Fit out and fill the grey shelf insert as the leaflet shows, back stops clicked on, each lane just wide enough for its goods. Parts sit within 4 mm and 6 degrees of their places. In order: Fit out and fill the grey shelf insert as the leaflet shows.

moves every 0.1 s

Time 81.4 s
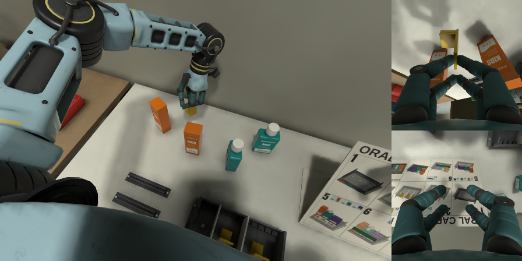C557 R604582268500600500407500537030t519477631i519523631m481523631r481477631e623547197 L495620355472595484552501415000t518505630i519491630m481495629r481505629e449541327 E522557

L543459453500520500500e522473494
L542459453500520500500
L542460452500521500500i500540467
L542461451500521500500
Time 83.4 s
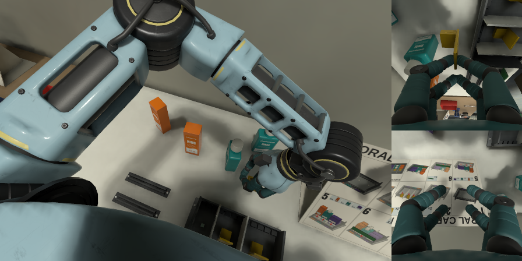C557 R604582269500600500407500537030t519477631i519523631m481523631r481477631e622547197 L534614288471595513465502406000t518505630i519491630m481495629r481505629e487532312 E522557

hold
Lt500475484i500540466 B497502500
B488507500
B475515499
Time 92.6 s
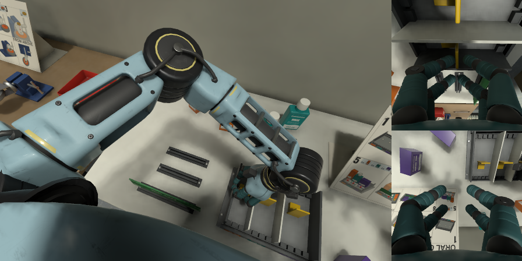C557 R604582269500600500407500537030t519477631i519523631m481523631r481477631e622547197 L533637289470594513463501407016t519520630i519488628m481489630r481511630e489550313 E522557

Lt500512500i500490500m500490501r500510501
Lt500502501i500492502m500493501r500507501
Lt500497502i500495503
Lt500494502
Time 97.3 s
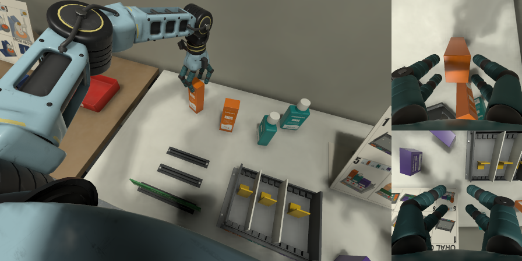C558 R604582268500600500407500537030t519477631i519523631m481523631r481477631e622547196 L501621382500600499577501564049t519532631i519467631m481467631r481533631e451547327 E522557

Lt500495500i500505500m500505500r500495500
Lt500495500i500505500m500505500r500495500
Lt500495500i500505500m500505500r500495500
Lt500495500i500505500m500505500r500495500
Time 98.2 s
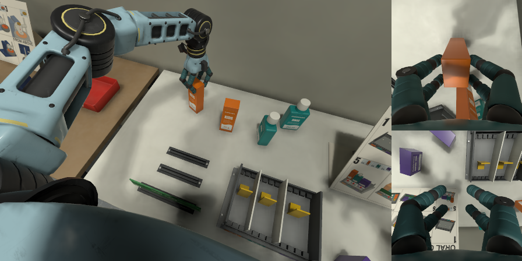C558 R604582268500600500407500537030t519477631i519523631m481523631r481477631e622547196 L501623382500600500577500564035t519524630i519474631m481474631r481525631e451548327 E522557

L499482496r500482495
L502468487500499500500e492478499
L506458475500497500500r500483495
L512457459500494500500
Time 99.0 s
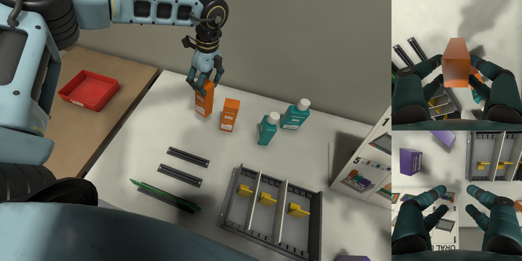C557 R604582268500600500407500537030t519477631i519523631m481523631r481477631e622547197 L509604358500600501569499572034t519524630i519474631m481474631r481524631e442533325 E522557

L521475431499491500500
L521478430499491501500
L522481429498491501500e511479493
L522485429498490501500e516479493
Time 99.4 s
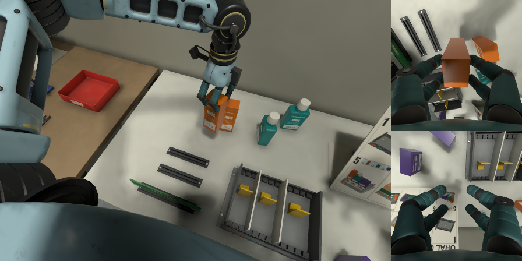C557 R604582268500600500407500537030t519477631i519523631m481523631r481477631e623547197 L516597337500600501562500579034t519524630i519474631m481474631r481524631e442525323 E522557

L522488428498490500500
L522492428499490500500
L522496427499490500500
L522500427499490500500
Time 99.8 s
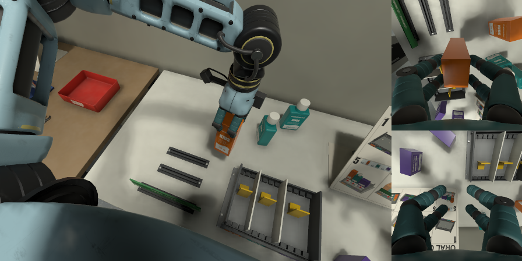C557 R604583269500600500407500537030t519477631i519523631m481523631r481477631e622547197 L523595314499600500553500585034t519524630i519474631m481474631r481524631e449519320 E522557

L522502427499490500500
L522504428499491500500
L522506429498491500500
L520509435498491500500e543492482
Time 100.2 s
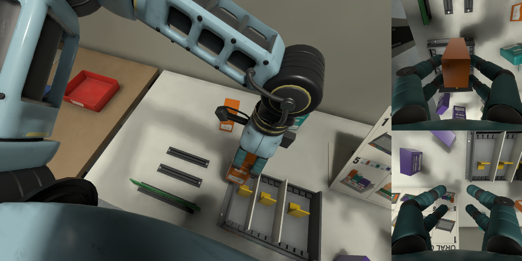C557 R604583269500600500407500537030t519477631i519523631m481523631r481477631e622547197 L531596292499600500543501590034t519524630i519474631m481474631r481524631e461516317 E522557

L516511444499492499500e539495483
L510515462e529499487
L505516478
L501513491
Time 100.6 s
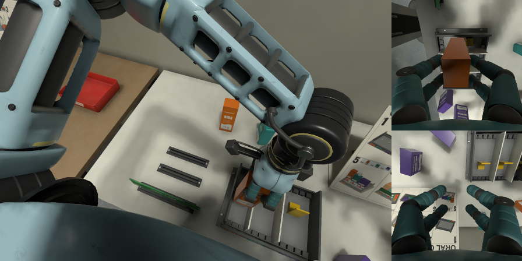C557 R604582269500600500407500537030t519477631i519523631m481523631r481477631e622547197 L534600280499600500538501592034t519524630i519474631m481474631r481524631e472514312 E522557

hold
hold
hold
hold
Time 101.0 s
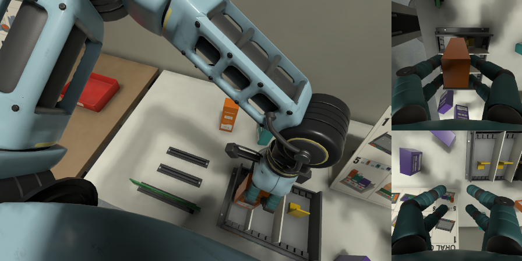C557 R604582269500600500407500537030t519477631i519523631m481523631r481477631e622547197 L535602280499600499538501592034t519524630i519474631m481474631r481524631e473515312 E522557

hold
hold
L499506501499500500500
L500514503498500500500
L501524505
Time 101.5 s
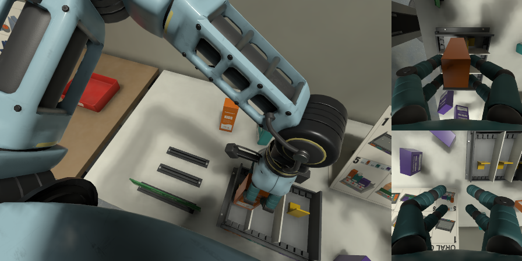C557 R604582269500600500407500537030t519477631i519523631m481523631r481477631e622547197 L535603280499600499538501592034t519524630i519474631m481474631r481524631e473516313 E522557

L501531506
L501532505
L500529504
L499524502
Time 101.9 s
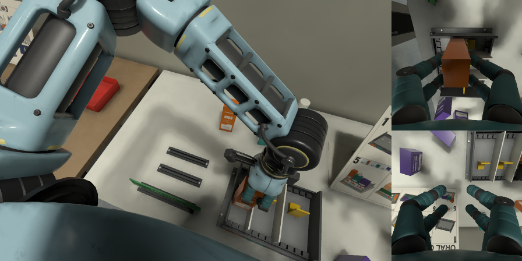C557 R604582269500600500407500537030t519477631i519523631m481523631r481477631e622547197 L536613282499600497538503592034t519524630i519474631m481474631r481524631e476521313 E522557

L498520500
L498516500
L499513499
L499509500
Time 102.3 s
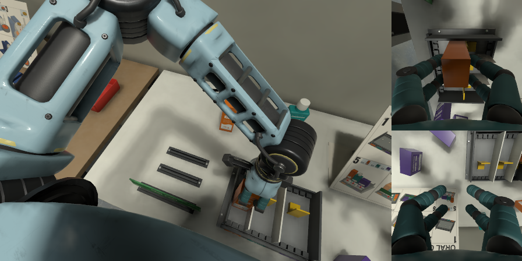C557 R604582269500600500407500537030t519477631i519523631m481523631r481477631e622547197 L536619282499600497538503592034t519524630i519474631m481474631r481524631e478524314 E522557

hold
Lt500489498m500519494
hold
hold
Lt500509501i500493501m500493501r500507501
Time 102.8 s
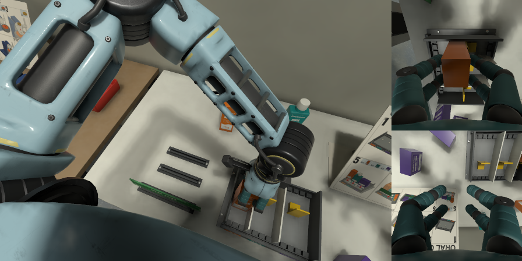C557 R604582269500600500407500537030t519477631i519523631m481523631r481477631e622547197 L536621282499600498538503592034t519524631i519474631m481474631r481524631e479524314 E522557

Lt500509500
Lt500509500i500493501m500493501r500507501
Lt500508499i500494500m500494500r500506500
Lt500505500i500495500m500495500r500505500
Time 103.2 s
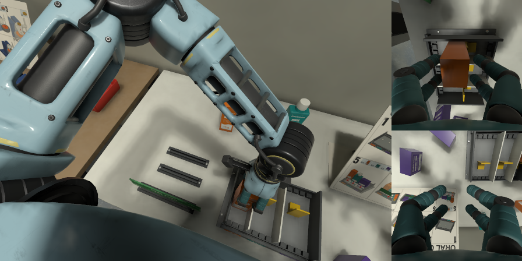C557 R604582269500600500407500537030t519477631i519523631m481523631r481477631e622547197 L535621282499600497538503592050t519534631i519467632m481468632r481531632e479524314 E522557

Li500496499m500495499r500505499
Lr500504499
hold
hold
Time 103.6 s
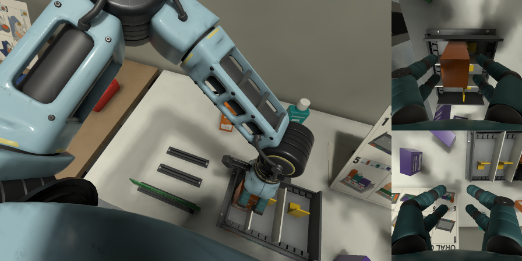C557 R604582269500600500407500537030t519477631i519523631m481523631r481477631e622547197 L536621282499600497538503592058t519537631i519463631m481463631r481537631e479524314 E522557

Lr500501500
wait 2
R495501506500499500500t500489500i500512500m500512500r500489500 L498491499
R490504514t500477500i500524500m500524500r500477500 L497481500
R483508528500497500500t500478500r500478500 L491465504
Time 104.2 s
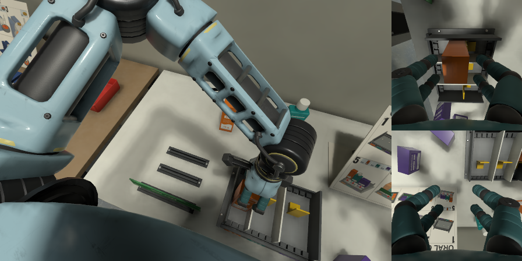C557 R603583271500600500407500537059t519462632i519537632m481537632r481464632e623546199 L535617283499600498538502592058t519537631i519463631m481463631r481537631e478523314 E522557

R477512540500496500500 L481456510
R472516550500495500500 L466457519
R468518556501495500500 L451465527500500500500
R466519559501494500500 L441474532
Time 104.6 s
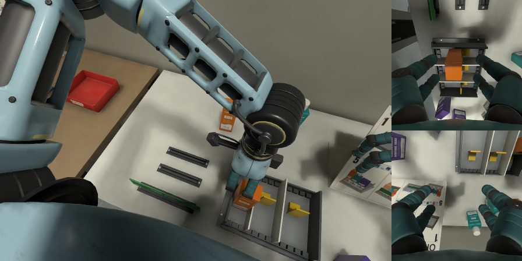C557 R595588287500600499405500532077t519453631i519547631m481547631r481454631e624541215 L525604289500600498538502592058t519537631i519463631m481463631r481537631e464516316 E522557

R466519560502494500500e489486566 L436478535501500500500
R466519560502494500500 L435481536e421495499
R466519560502494500500 L435481536501500501500
R466519560502494500500 L434482535
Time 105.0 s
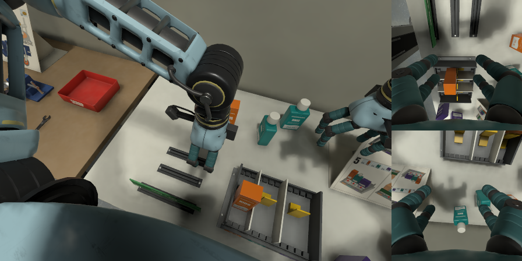C558 R585595306500600499403500525078t519453631i519547631m481547631r481454631e620537236 L505598300501600499538501592058t519537631i519463631m481463631r481537631e439514317 E522557

R466519560502493500500 L434482535
R466519561502493500500 L434482535
R466519560502494500500 L435482535
R467520560502494500500 L435482535e432541471
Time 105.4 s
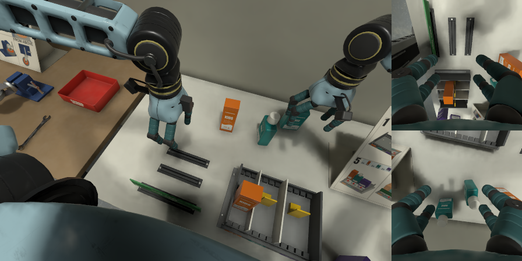C558 R575601326500600499402500518078t519453631i519547631m481547631r481454631e610538255 L485592312501600498538501592058t519537631i519463631m481463631r481537631e412521310 E522557

R469521557502494499500 L435482535501500502500
R474525548502495499500 L435483535
R480528536502496499500 L436483534
R488527521e476515519 L442484531501500502500
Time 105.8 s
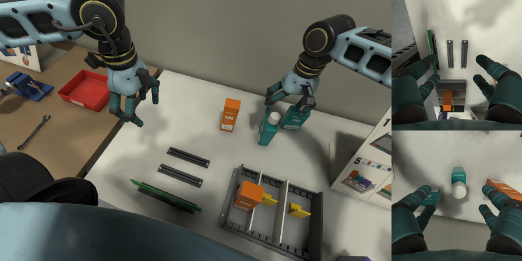C558 R567609341500600499401501513078t519453631i519547631m481547631r481454631e597544270 L465586324501600499538500592058t519537631i519463631m481463631r481537631e394536299 E522557

R495523509e487509510 L449486526
R499514502e494505505 L461488520
R501507499 L471491515
L483494509
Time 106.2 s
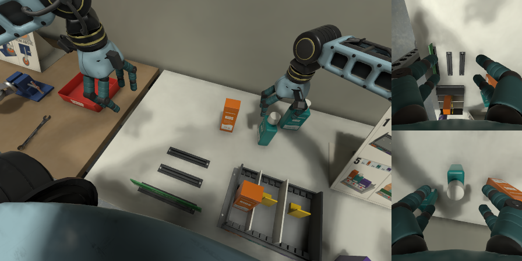C558 R566614343501600500401501512078t519453631i519547631m481547631r481454631e594546272 L452583331501600500538500592058t519537631i519463631m481463631r481537631e388544293 E522557

L491497504
R501500499
hold
hold
hold
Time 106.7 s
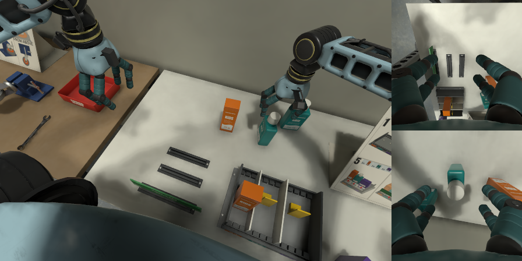C558 R566614343501600500401501512078t519453631i519547631m481547631r481454631e594546272 L451583332500600500538500592058t519537631i519463631m481463631r481537631e388545292 E522557

hold
hold
L502500498
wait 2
L501499498
hold
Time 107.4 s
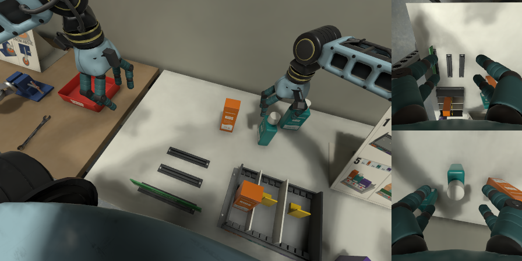C558 R566614343501600500401501512078t519453631i519547631m481547631r481454631e594546272 L451583332500600500538500592058t519537631i519463631m481463631r481537631e388545292 E522557

hold
R502506498500500501500t500504500i500496500m500496500r500504500
R503513498
R503520498499501501500t500504500i500496500m500496500
R502525498t500505500i500496500m500496500r500504500
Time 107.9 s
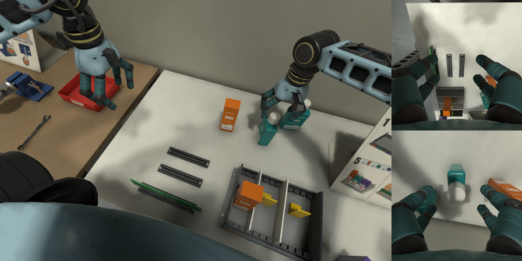C558 R566617343500600500401500513071t519457631i519544631m481544631r481457631e594548272 L451583332500600500538500592058t519537631i519463631m481463631r481537631e388545292 E522557

R501528498t500505500i500496500m500496500r500504500
R501529498t500505500i500496500m500496500r500504500
R500529498t500505500i500496500m500496500r500504500
R501529498t500505500i500495500m500495500r500504500 L501499498
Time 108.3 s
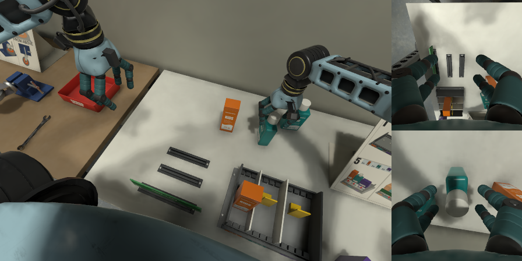C558 R567626343500600499401500513061t519462631i519540631m481540631r481461631e593553273 L451583332500600500538500592058t519537631i519463631m481463631r481537631e388545292 E522557

R501525498t500505500i500495500m500495500r500505500
R501521498t500505500i500495500m500495500r500505500
Rt500505500i500495500m500495500r500505500
R500506499t500505500i500495500m500495500r500505500
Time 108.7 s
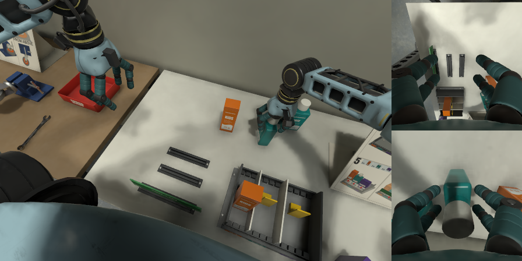C558 R567634342500600499401500513050t519468631i519534631m481534631r481466631e591557273 L451583332500600500538500592058t519537631i519463631m481463631r481537631e388545292 E522557

Rt500505500i500495500m500495500r500505500
Rt500505500i500495500m500495500r500505500
Rt500505500i500494500m500494500r500506500
Rt500506500i500494500m500494500r500506500
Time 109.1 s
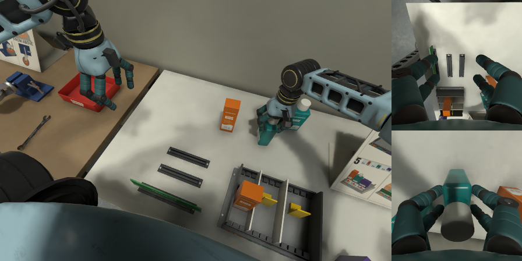C558 R567634343500600499401500513040t519473631i519530631m481530631r481470632e591557273 L451583332500600500538500592058t519537631i519463631m481463631r481537631e388545292 E522557

Rt500500499i500494500m500494500r500506500
Ri500499499m500499499r500506499
Rt500505498i500494498m500494498r500506498
Rt500512498i500485496m500485496r500515496
Rt500517495i500477492m500476492r500522492
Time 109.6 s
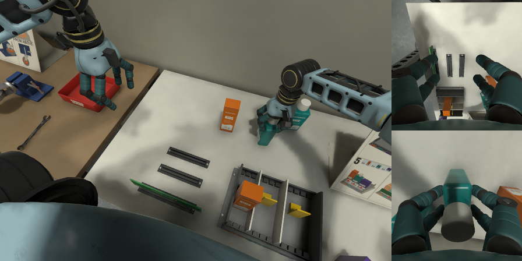C558 R567634343500600499401500513035t519476631i519527631m481527631r481475631e591557273 L451583332500600500538500592058t519537631i519463631m481463631r481537631e388545292 E522557

R500499498t500517495i500475491m500475491r500524491
hold
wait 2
R500491498500499500500e500493500
R500481497500498500500e503488499
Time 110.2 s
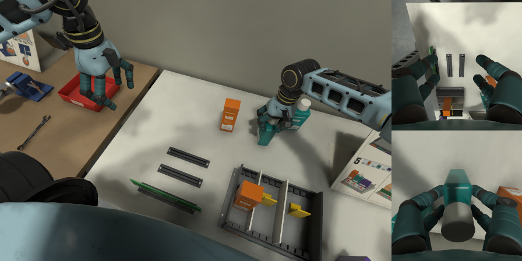C558 R566634342500600499401500513034t519476631i519526631m481526631r481476631e591557273 L451583331500600500538500592058t519537631i519463631m481463631r481537631e388545292 E522557

R498465493500492500500e509478495
R495453486500485500500
R491446479500474500500
R487447472499466500500
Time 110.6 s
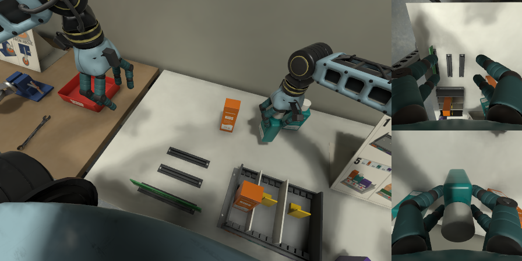C558 R564620338500600500400500494034t519476631i519526631m481526631r481476631e596549271 L451583331500600500538500592058t519537631i519463631m481463631r481537631e388545292 E522557

R485450468499460500500
R484453466498458500500e514478487
R484454466498457500500e512477487
R484455466498457500500e510477487
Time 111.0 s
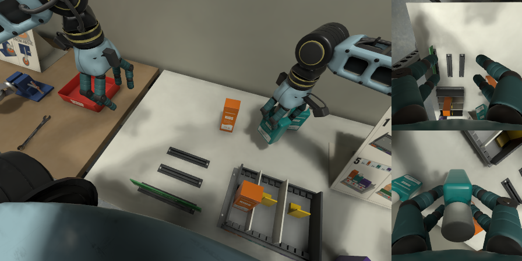C558 R559605328501600499413500451034t519476631i519526631m481526631r481476631e601542266 L451583332500600500538500592058t519537631i519463631m481463631r481537631e388545292 E522557

R484456466498457500500
R484457466498458500500
R486460469499461499500
R487465472499466499500
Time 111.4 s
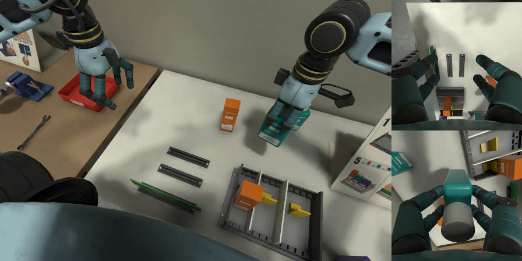C558 R554592319502600499443500418034t519476631i519526631m481526631r481476631e604535262 L451582332500600500538500592058t519537631i519463631m481463631r481537631e388545292 E522557

R491472479499473499500
R493480484499481500500
R496488490499489500500
hold
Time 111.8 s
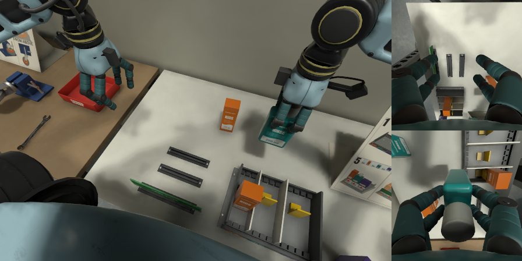C558 R552586314503600499462500408034t519476631i519526631m481526631r481476631e605533261 L451582332500600500538500592058t519537631i519463631m481463631r481537631e388545292 E522557

R500497497
hold
hold
B497499500
B487495500
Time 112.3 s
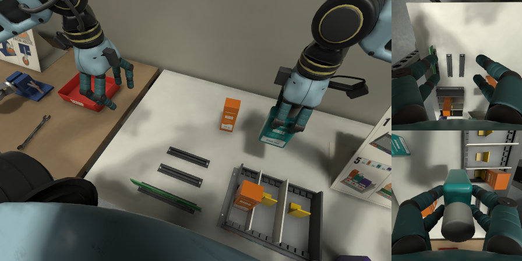C558 R552586314503600498462499407034t519476631i519526631m481526631r481476631e605533260 L451583331500600499538501592058t519537631i519463631m481463631r481537631e388545292 E522557

B472489500
B459483500
B450479499
B446478499
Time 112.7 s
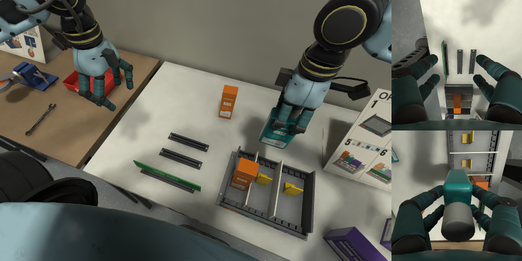C558 R552585313503600498462500407034t519476631i519526631m481526631r481476631e605532263 L451582330500600500538500592058t519537631i519463631m481463631r481537631e387545295 E522557

B446478500
B451480500
B460484500
B473489499
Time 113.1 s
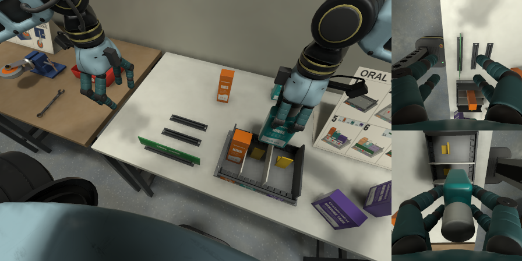C557 R552585315503600498462500407034t519476631i519526631m481526631r481476631e604533264 L451582332500600500538500592058t519537631i519463631m481463631r481537631e388544296 E522557

B488495500
hold
hold
hold
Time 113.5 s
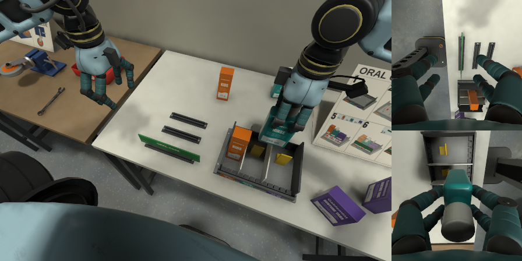C558 R552586314503600498462499407034t519476631i519526631m481526631r481476631e604533260 L451583332500600499538501592058t519537631i519463631m481463631r481537631e388544292 E522557

hold
hold
hold
hold
